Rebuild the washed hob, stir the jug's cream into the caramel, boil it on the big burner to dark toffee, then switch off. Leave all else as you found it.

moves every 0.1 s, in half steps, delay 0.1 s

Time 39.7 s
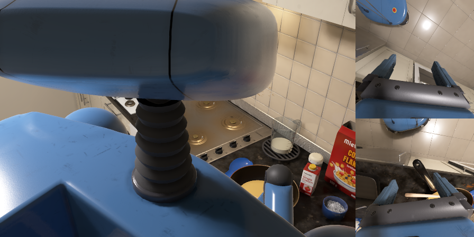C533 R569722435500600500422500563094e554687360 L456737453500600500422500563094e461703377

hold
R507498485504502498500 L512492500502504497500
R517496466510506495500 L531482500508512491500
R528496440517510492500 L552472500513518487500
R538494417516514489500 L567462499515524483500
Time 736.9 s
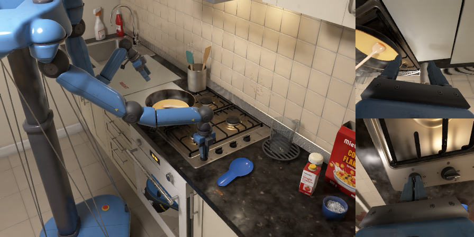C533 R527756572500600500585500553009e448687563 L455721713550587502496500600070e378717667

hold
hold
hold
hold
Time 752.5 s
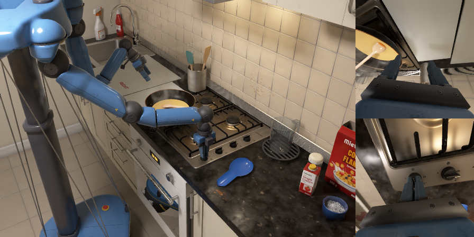C533 R527756572500600500585500553009e448687563 L455721713550587502496500600070e378717667

hold
hold
hold
hold
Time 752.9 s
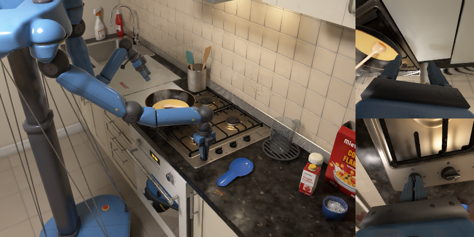C533 R527756572500600500585500553009e448687563 L455721713550587502496500600070e378717667

hold
hold
hold
hold
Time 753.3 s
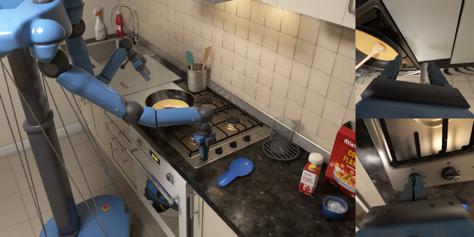C533 R527756572500600500585500553009e448687563 L455721713550587502496500600070e378717667

hold
hold
hold
hold
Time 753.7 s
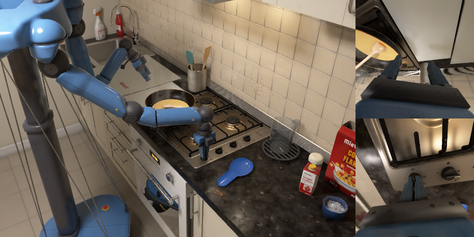C533 R527756572500600500585500553009e448687563 L455721713550587502496500600070e378717667

hold
hold
hold
hold
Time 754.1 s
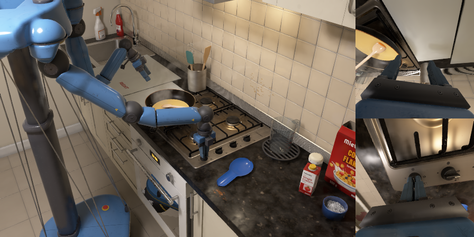C533 R527756572500600500585500553009e448687563 L455721713550587502496500600070e378717667

hold
hold
hold
hold
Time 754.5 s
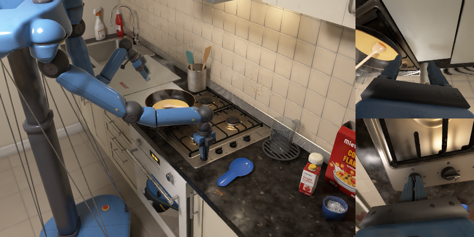C533 R527756572500600500585500553009e448687563 L455721713550587502496500600070e378717667

hold
hold
hold
hold
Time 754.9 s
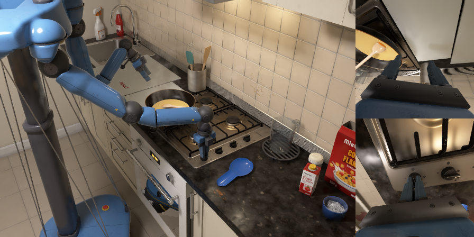C533 R527756572500600500585500553009e448687563 L455721713550587502496500600070e378717667

hold
hold
hold
hold
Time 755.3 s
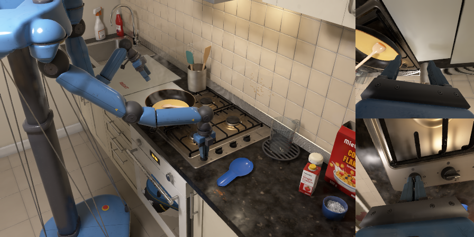C533 R527756572500600500585500553009e448687563 L455721713550587502496500600070e378717667

hold
hold
hold
hold
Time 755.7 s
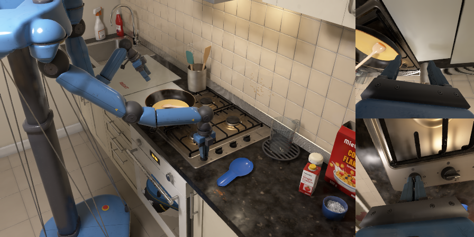C533 R527756572500600500585500553009e448687563 L455721713550587502496500600070e378717667

hold
hold
hold
hold
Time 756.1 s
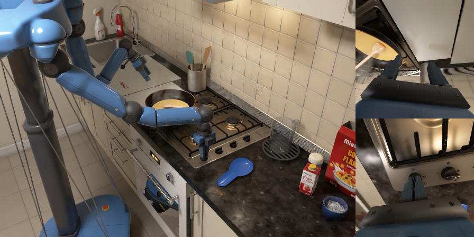C533 R527756572500600500585500553009e448687563 L455721713550587502496500600070e378717667

hold
hold
hold
hold
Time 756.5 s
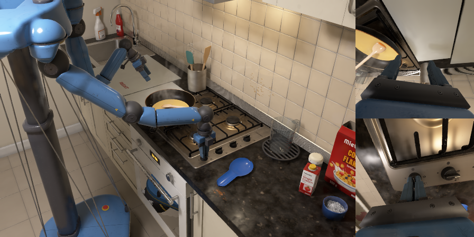C533 R527756572500600500585500553009e448687563 L455721713550587502496500600070e378717667

hold
hold
hold
hold
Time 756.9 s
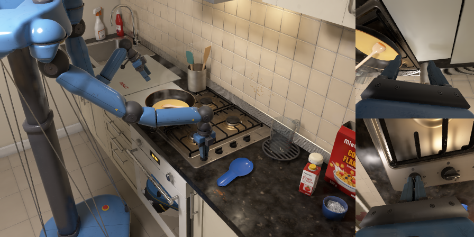C533 R527756572500600500585500553009e448687563 L455721713550587502496500600070e378717667

hold
hold
hold
hold
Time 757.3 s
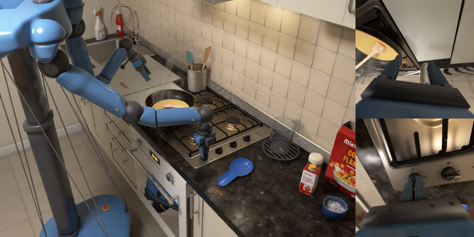C533 R527756572500600500585500553009e448687563 L455721713550587502496500600070e378717667

hold
hold
hold
hold
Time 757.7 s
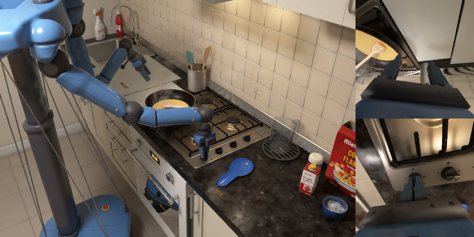C533 R527756572500600500585500553009e448687563 L455721713550587502496500600070e378717667

hold
hold
hold
hold
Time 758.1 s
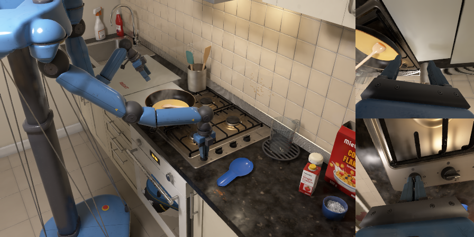C533 R527756572500600500585500553009e448687563 L455721713550587502496500600070e378717667

hold
hold
hold
hold
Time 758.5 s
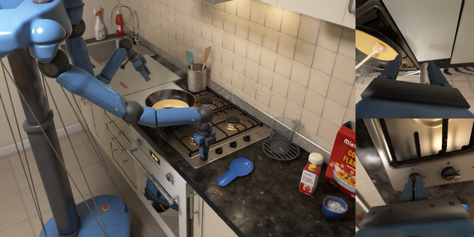C533 R527756572500600500585500553009e448687563 L455721713550587502496500600070e378717667

hold
hold
hold
hold
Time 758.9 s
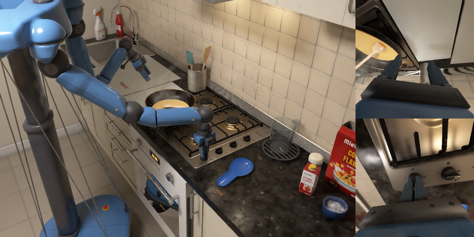C533 R527756572500600500585500553009e448687563 L455721713550587502496500600070e378717667

hold
hold
hold
hold
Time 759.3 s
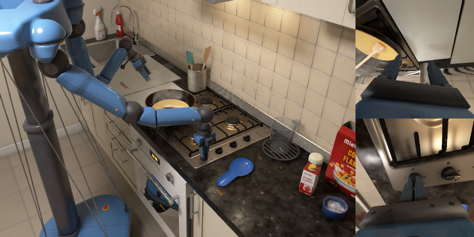C533 R527756572500600500585500553009e448687563 L455721713550587502496500600070e378717667

hold
hold
hold
hold
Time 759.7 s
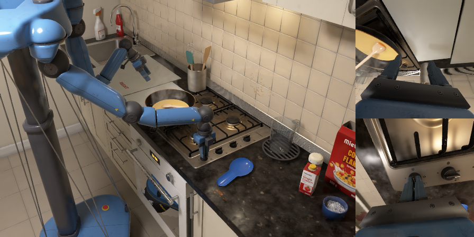C533 R527756572500600500585500553009e448687563 L455721713550587502496500600070e378717667

hold
hold
hold
hold
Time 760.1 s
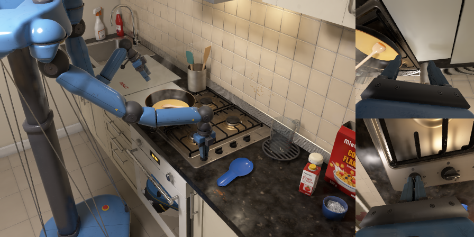C533 R527756572500600500585500553009e448687563 L455721713550587502496500600070e378717667

hold
hold
hold
hold
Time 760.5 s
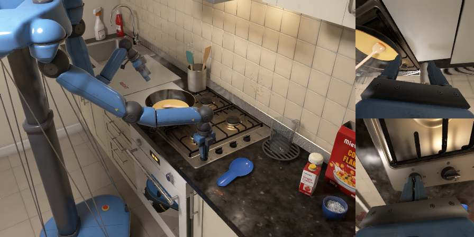C533 R527756572500600500585500553009e448687563 L455721713550587502496500600070e378717667

hold
hold
hold
hold
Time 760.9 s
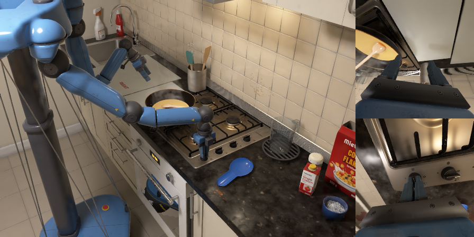C533 R527756572500600500585500553009e448687563 L455721713550587502496500600070e378717667

hold
hold
hold
hold
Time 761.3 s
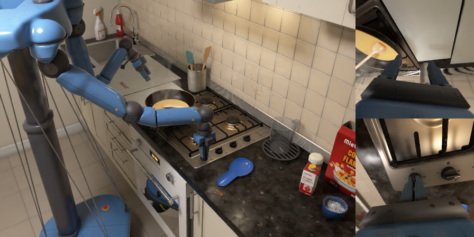C533 R527756572500600500585500553009e448687563 L455721713550587502496500600070e378717667

hold
hold
hold
hold
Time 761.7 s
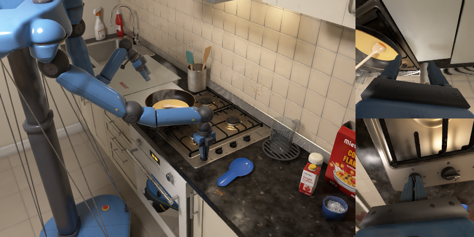C533 R527756572500600500585500553009e448687563 L455721713550587502496500600070e378717667

hold
hold
hold
hold
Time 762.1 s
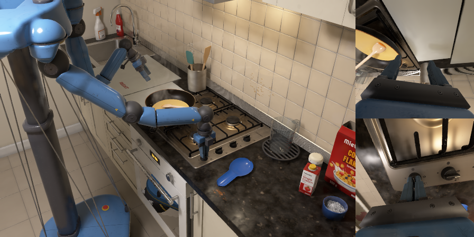C533 R527756572500600500585500553009e448687563 L455721713550587502496500600070e378717667

hold
hold
hold
hold
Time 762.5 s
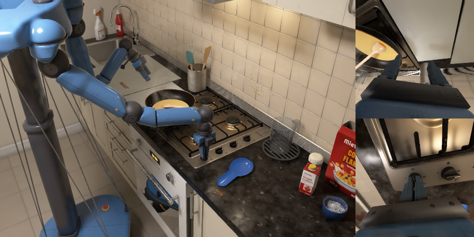C533 R527756572500600500585500553009e448687563 L455721713550587502496500600070e378717667

hold
hold
hold
hold
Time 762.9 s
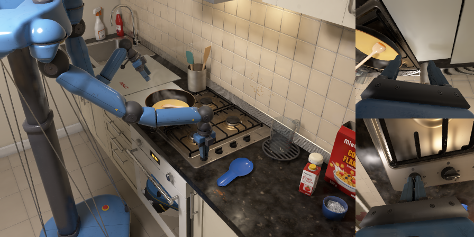C533 R527756572500600500585500553009e448687563 L455721713550587502496500600070e378717667

hold
hold
hold
hold
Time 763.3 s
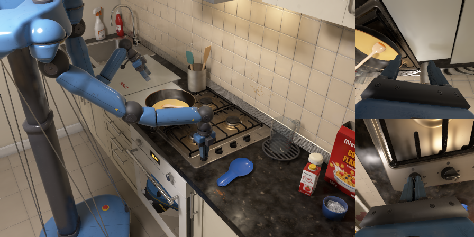C533 R527756572500600500585500553009e448687563 L455721713550587502496500600070e378717667

hold
hold
hold
hold
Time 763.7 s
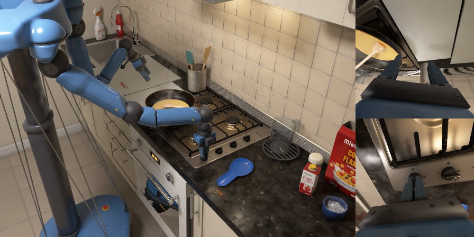C533 R527756572500600500585500553009e448687563 L455721713550587502496500600070e378717667

hold
hold
hold
hold
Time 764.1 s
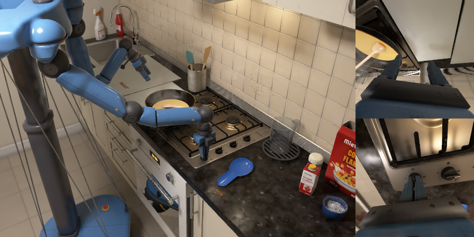C533 R527756572500600500585500553009e448687563 L455721713550587502496500600070e378717667

hold
hold
hold
hold
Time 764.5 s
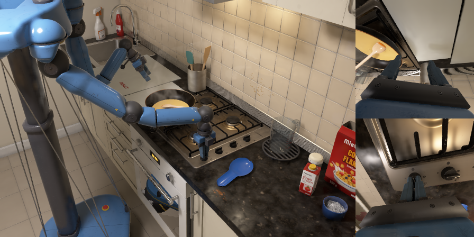C533 R527756572500600500585500553009e448687563 L455721713550587502496500600070e378717667

hold
hold
hold
hold
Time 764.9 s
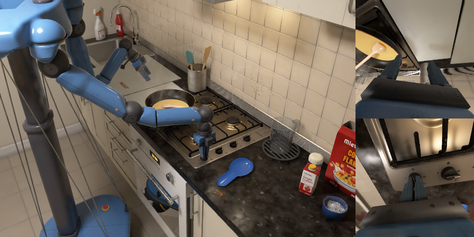C533 R527756572500600500585500553009e448687563 L455721713550587502496500600070e378717667

hold
hold
hold
hold
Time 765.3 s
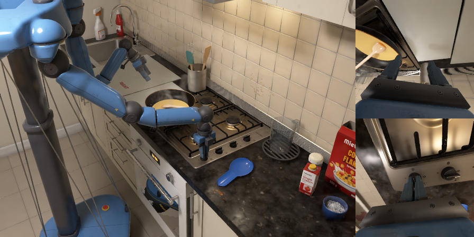C533 R527756572500600500585500553009e448687563 L455721713550587502496500600070e378717667

hold
hold
hold
hold
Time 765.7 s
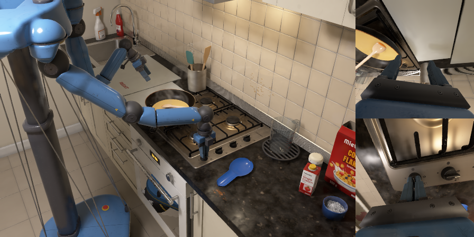C533 R527756572500600500585500553009e448687563 L455721713550587502496500600070e378717667

hold
hold
hold
hold
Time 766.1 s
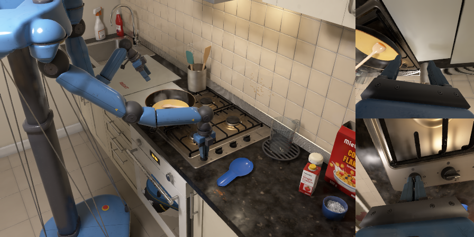C533 R527756572500600500585500553009e448687563 L455721713550587502496500600070e378717667

hold
hold
hold
hold
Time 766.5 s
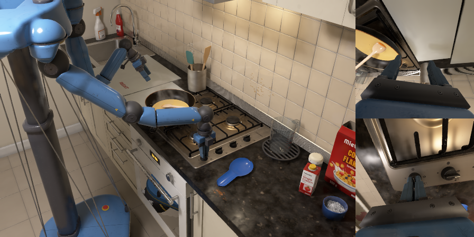C533 R527756572500600500585500553009e448687563 L455721713550587502496500600070e378717667

hold
hold
hold
hold
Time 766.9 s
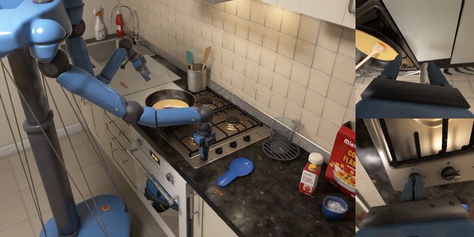C533 R527756572500600500585500553009e448687563 L455721713550587502496500600070e378717667

hold
hold
hold
hold
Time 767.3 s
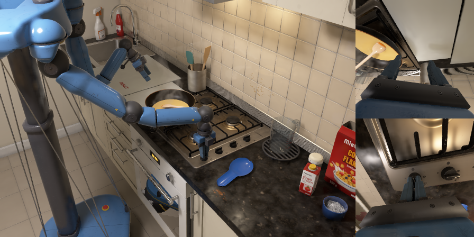C533 R527756572500600500585500553009e448687563 L455721713550587502496500600070e378717667

hold
hold
hold
hold
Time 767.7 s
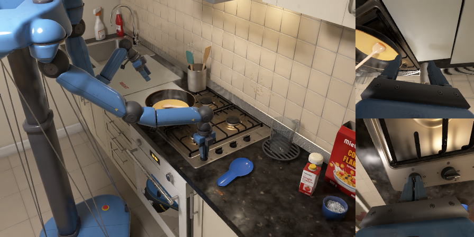C533 R527756572500600500585500553009e448687563 L455721713550587502496500600070e378717667

hold
hold
hold
hold
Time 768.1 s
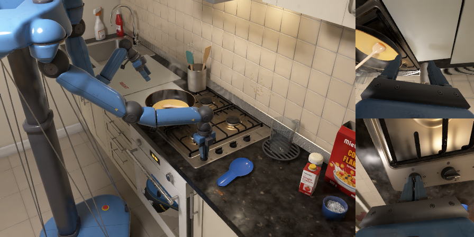C533 R527756572500600500585500553009e448687563 L455721713550587502496500600070e378717667

hold
hold
hold
hold
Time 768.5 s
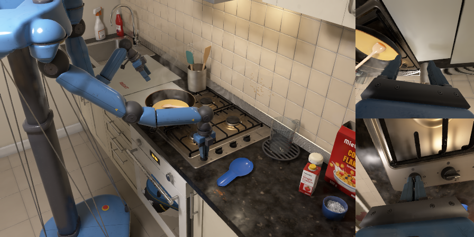C533 R527756572500600500585500553009e448687563 L455721713550587502496500600070e378717667

hold
hold
hold
hold
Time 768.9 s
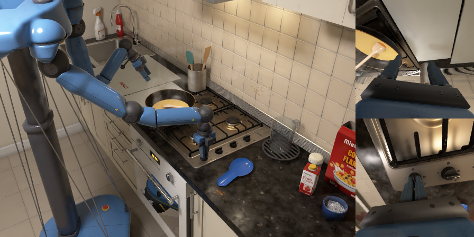C533 R527756572500600500585500553009e448687563 L455721713550587502496500600070e378717667

hold
hold
hold
hold
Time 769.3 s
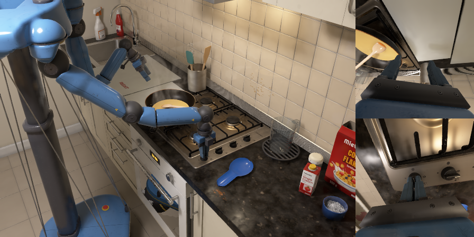C533 R527756572500600500585500553009e448687563 L455721713550587502496500600070e378717667

hold
hold
hold
hold
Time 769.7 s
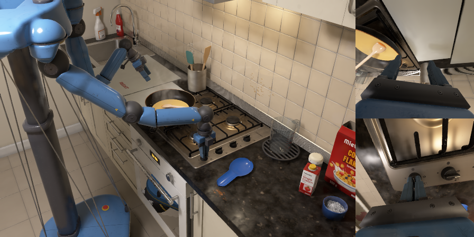C533 R527756572500600500585500553009e448687563 L455721713550587502496500600070e378717667

hold
hold
hold
hold
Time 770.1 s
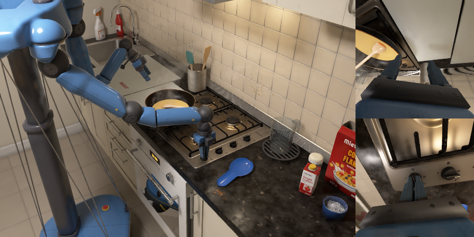C533 R527756572500600500585500553009e448687563 L455721713550587502496500600070e378717667

hold
hold
hold
hold
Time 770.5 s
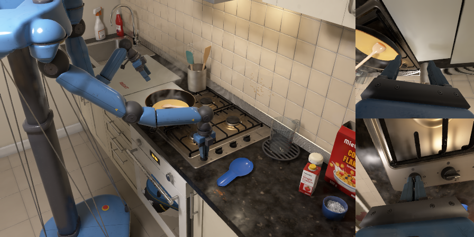C533 R527756572500600500585500553009e448687563 L455721713550587502496500600070e378717667

hold
hold
hold
hold
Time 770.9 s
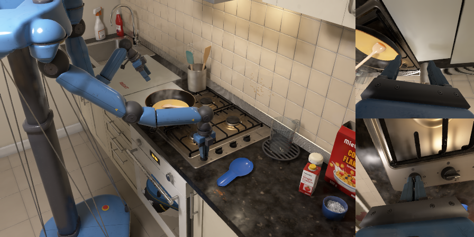C533 R527756572500600500585500553009e448687563 L455721713550587502496500600070e378717667

hold
hold
hold
hold
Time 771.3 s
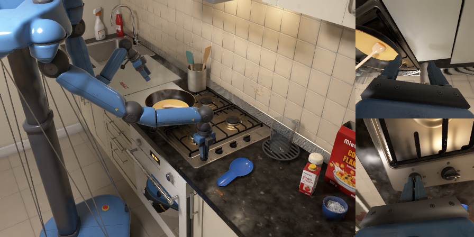C533 R527756572500600500585500553009e448687563 L455721713550587502496500600070e378717667

hold
hold
hold
hold
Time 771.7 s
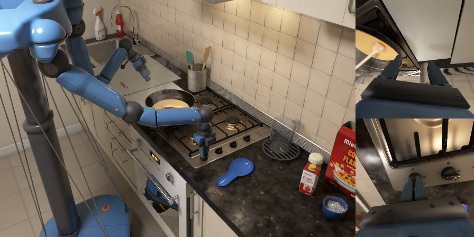C533 R527756572500600500585500553009e448687563 L455721713550587502496500600070e378717667

hold
hold
hold
hold
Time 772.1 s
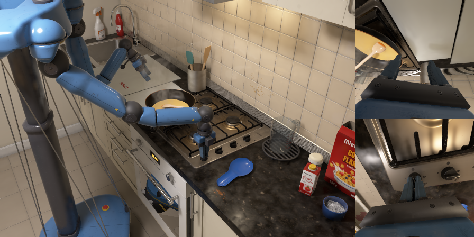C533 R527756572500600500585500553009e448687563 L455721713550587502496500600070e378717667

hold
hold
hold
hold
